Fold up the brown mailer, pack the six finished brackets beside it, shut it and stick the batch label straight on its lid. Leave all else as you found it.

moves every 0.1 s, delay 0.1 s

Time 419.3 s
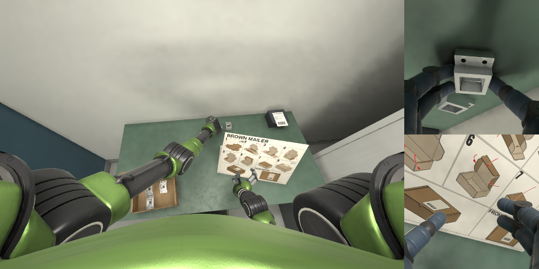C562 R560702297539553575580441501062t500460645i512539646m488539647e575625180 L529728387536591522449500586037t500528646i512473647m488474647e477634297 E500562

Lt500470488i500520493m500521492
Lt500468486i500523492m500524491
Lt500471488i500522493
Lt500478492i500518495m500519494
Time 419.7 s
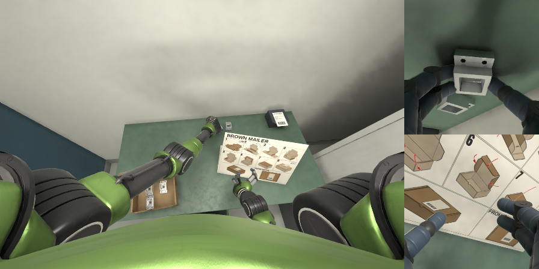C562 R560702297539553575580441501062t500460645i512539646m488539647e575625180 L529728387536591522449500586034t500526644i512475646m488475647e477634297 E500562

Li500517495m500518494
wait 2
L499493499
R499496501500501501500 L499485499
R500482512501504504500 L499473500
R499467524502508508500 L499464498500500499500
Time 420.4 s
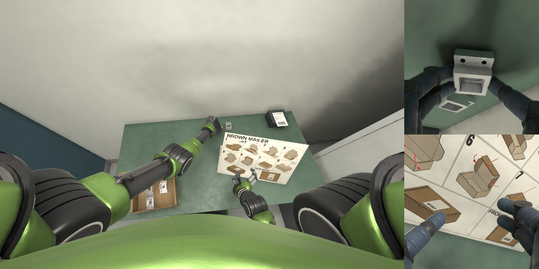C562 R560701297539554575581441501062t500460645i512539646m488539647e574625180 L529726387536591522449500586034t500526644i512475646m488475647e476635295 E500562

R498460529499511512500 L497464488496495496500t500477492i500519494m500520493
R497462527495511515500 L494469475492490492500t500474490i500521493m500522492
R495471521491510516500 L488474462490486490500t500471488i500523492m500525491
R492480514489508517500 L481476452489486491500t500470487i500524491m500526490
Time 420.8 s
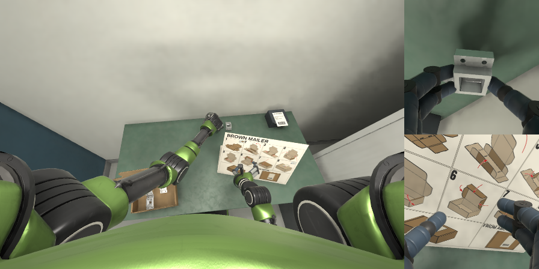C562 R560690306540559570587451492062t500460645i512539646m488539647e562629182 L528715384538590520444505583034t500526644i512475646m488475647e471642288 E500562

R488487508487506517500 L475479446490486493500
R486490505486505517500 L472482444491486495500
R485489505485504516500 L472487442492485497500
R484488505484504516500 L474490441494484498500
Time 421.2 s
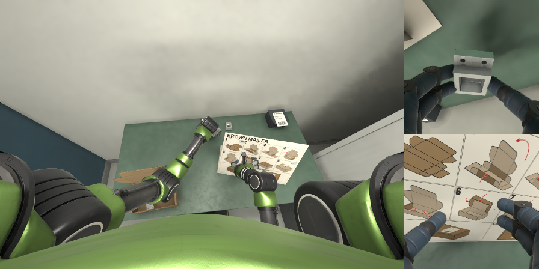C562 R557685310532576557594468490062t500460645i512539646m488539647e554636190 L521708367543588517432519571033t500525644i512475646m488475647e461650273 E500562

R484485506484504516500 L478492439495484499500
R485482508484505515500 L481492437496483498500
R486474513484506515500 L484492436496483498500
R488467518484508514500 L486491436496484498500
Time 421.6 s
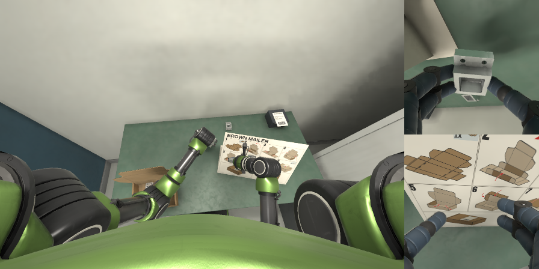C562 R550680312517591539598487489062t500460645i512539646m488539647e552646207 L512704344542588520420526553033t500525644i512475646m488475647e449655253 E500562

R490459525486510513500 L487491437496485498500
R492454531489512511500 L487491437496486498500
R494451536492514509500 L484490437497487499500
R495452540495514507500 L482490438497488499500
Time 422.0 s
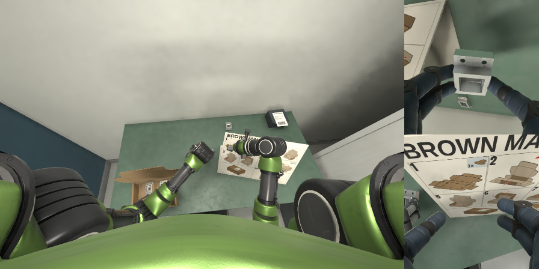C562 R547668319507597524598498480062t500460645i512539646m488539647e553652226 L508701325540588524413529539033t500525644i512475646m488475647e441655244 E500562

R498457544498514505500 L478490439497489500500
R501463549500512503500 L475490441497490500500
R505476553501509500500 L470491443497492501500
R510490555500505497500 L465492446497493501500
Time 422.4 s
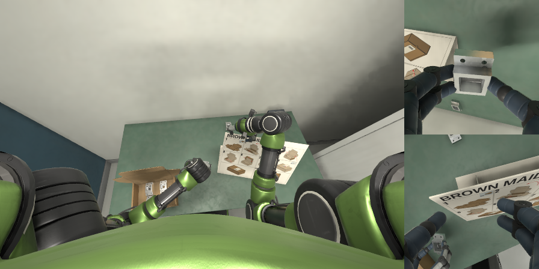C562 R547653334503598520593504464062t500460645i512539646m488539647e555655251 L501698304537589526408531526033t500525644i512475646m488475647e427652235 E500562

R514509553498499493500 L460495450498493502500
R517524550496494491500 L455497454499493503500
R517537544494489490500 L449502462500492504500
R516544539493485491500 L445506470500491506500
